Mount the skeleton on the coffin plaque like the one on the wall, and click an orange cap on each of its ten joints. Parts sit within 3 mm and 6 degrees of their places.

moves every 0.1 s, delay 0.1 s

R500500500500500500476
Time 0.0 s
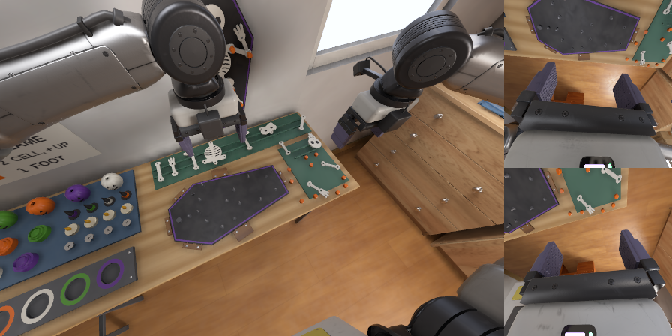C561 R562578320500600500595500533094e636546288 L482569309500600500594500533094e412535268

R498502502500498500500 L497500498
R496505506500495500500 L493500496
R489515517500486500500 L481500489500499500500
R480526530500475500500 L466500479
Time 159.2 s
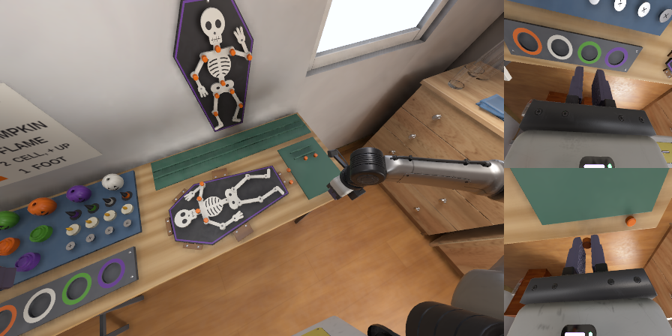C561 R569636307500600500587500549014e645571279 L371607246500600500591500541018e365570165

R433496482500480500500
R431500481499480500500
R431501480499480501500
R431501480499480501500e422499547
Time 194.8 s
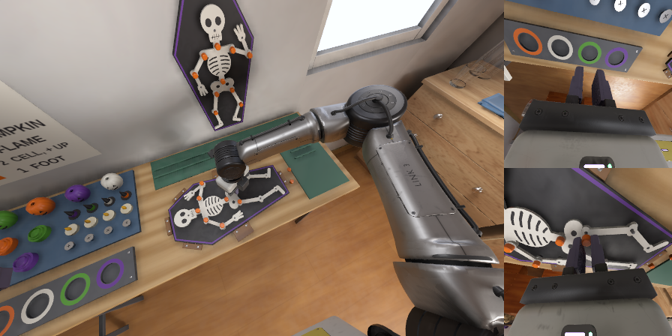C561 R486636312500600500559500581013e563566323 L371605246500600500591500541018e365569165

R501507499
R500508500
R500507500
R500506500
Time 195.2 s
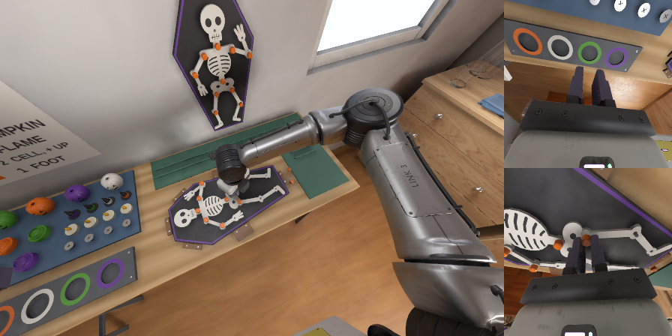C561 R486639311500600501559499581013e563568324 L371605246500600500591500541018e365569165

R500504500
hold
R500502500
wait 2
R500504500
R500507500
R500510500
R500512500
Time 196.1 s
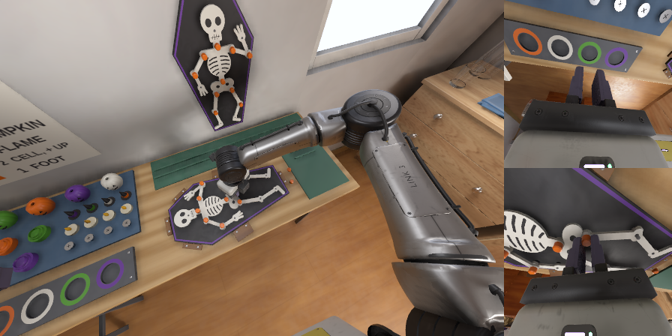C561 R486640311500600501559499581013e563569323 L371605246500600500591500541018e365569165

R500512500500500499500
R500511500
R500509500
R500506500
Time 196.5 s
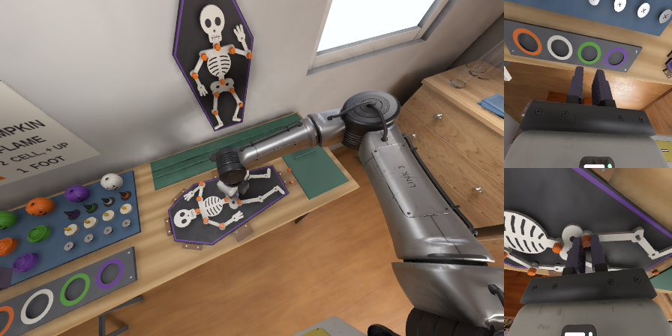C560 R486641311500600501559499581013e563570323 L371605246500600500591500541018e365570165

R500503500
R500500500
hold
hold
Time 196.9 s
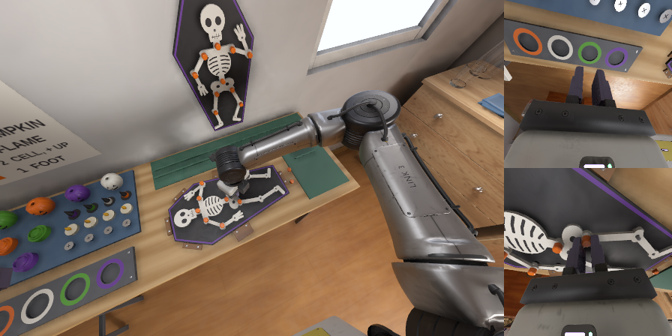C561 R486640311500600501559499581013e563569323 L371605246500600500591500541018e365569165

R500500500500500500510
R500500500500500500507
hold
hold
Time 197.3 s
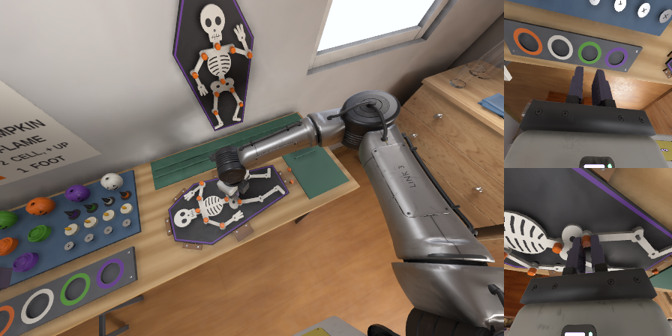C561 R486641311501600501559499581013e563569324 L371605246500600500591500541018e365569165

hold
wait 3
R500497500
R501492500
R505485502499497499500
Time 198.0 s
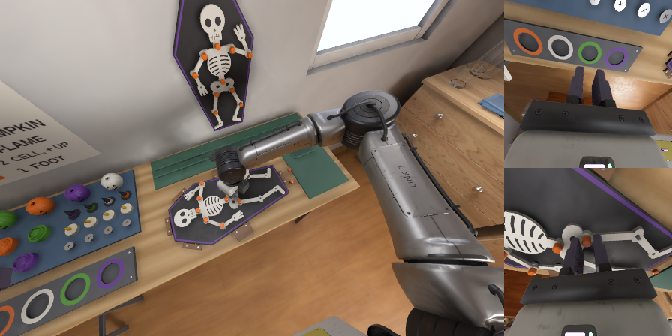C561 R486640311501600501559499581020e563569324 L371605246500600500591500541018e365569165

R512482505498493498524
R527486512497484494500
R543493519496475491500
R556498524495468488500
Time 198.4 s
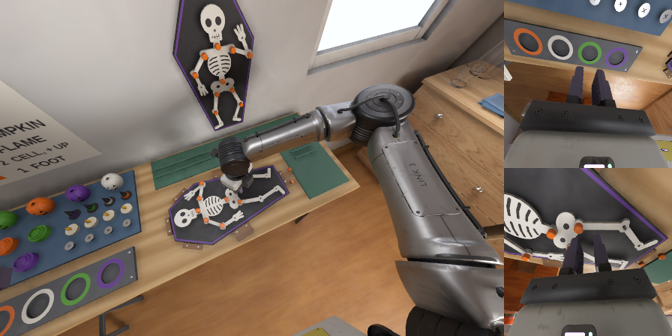C561 R492634314504600499549499587020e568565323 L371605246500600500591500541018e365569165

R562499527495464486500e533491496
R562499529497463484500e531487495 Le500500500
R560499529500464485500e530486493
R554500526501468486500
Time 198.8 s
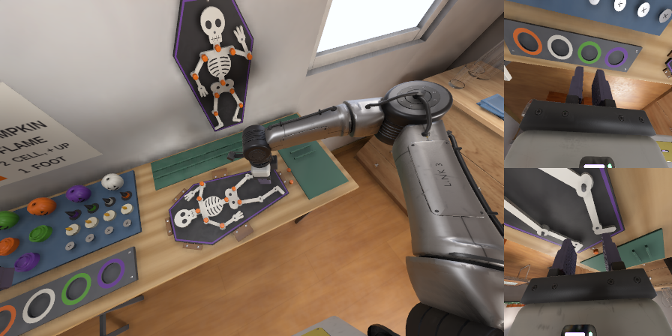C560 R516634324524597500503500600044e582562322 L371606246500600500591500541018e365570165

R545499522502473488500
R533501517502479491500
R521503512502486495500
R511506506502492497500
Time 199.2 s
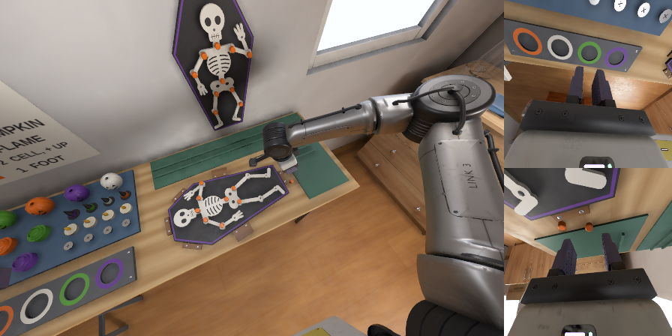C561 R535633334537592514464501593044e592558319 L371605246500600500591500541018e365569165

R506509503
R502508501
R500505501500500500500
hold
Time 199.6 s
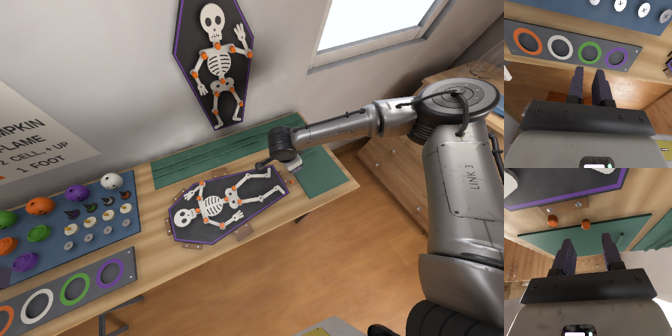C561 R538636336538591518457500590044e594560319 L371605246500600500591500541018e365569165

hold
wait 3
R500504500500501501480
R501509500500502501500
R501512499499502501500
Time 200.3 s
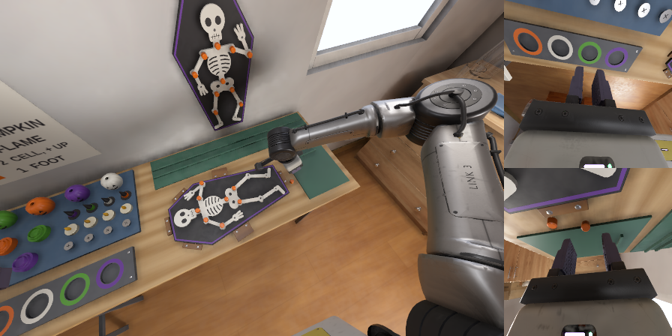C561 R538637336538591518458500591044e594560319 L371605246500600500591500541018e365569165

R500513499
R500512500
R500510500
R500507500
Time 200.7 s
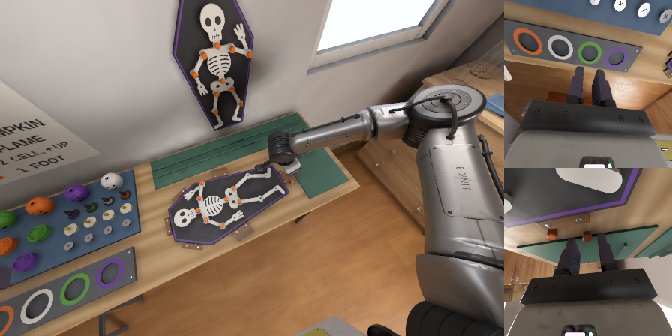C561 R538642335537591516459500591027e593563319 L371605246500600500591500541018e365569165

R500504500
hold
hold
R500500500500500500476
hold
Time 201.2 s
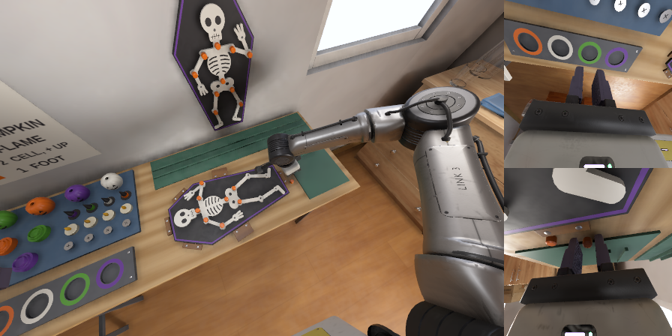C561 R538644335537591516459500591024e593564319 L371605246500600500591500541018e365569165

hold
hold
hold
hold
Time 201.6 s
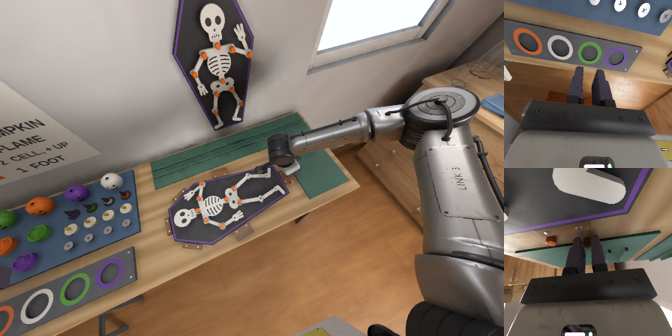C561 R538644335537591516459500591013e593564319 L371605246500600500591500541018e365569165

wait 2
R500496500
R500491500e502492499
R497481497500501501500e504487498
R493475492499501503500e503486498
R481475480497500507500e501489499
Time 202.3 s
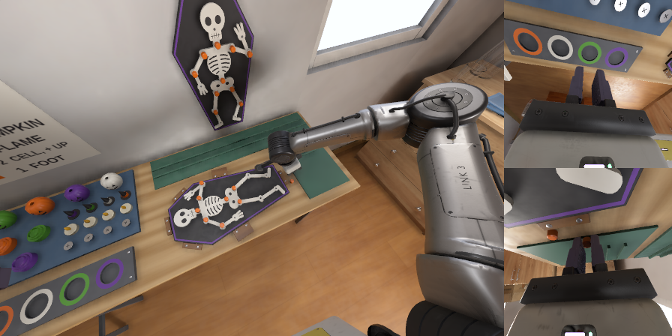C561 R538640335537592516460500591013e594561319 L371604246500600500591500541018e365569165

R470481468495500512500e497493500
R460491458493500515500
R457497454492500516500
R459500456492500515500
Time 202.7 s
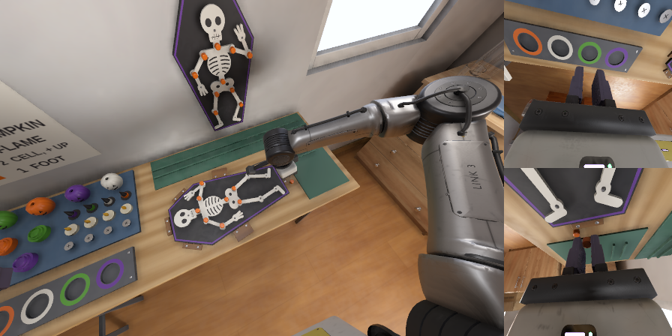C561 R527632323523597511460500592013e593559319 L371605246500600500591500541018e365570165

R464501462494500514500
R473502471495500511500
R482504480496500508500e491506502
R490506489
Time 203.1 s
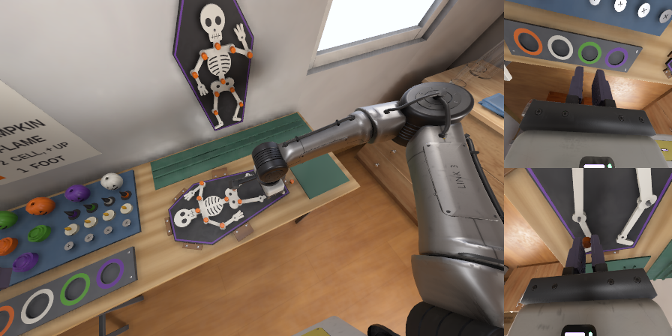C561 R512632308504600502460500591013e587563321 L371605246500600500591500541018e365569165

R495507495499500502500
R498507498
R500505500
hold
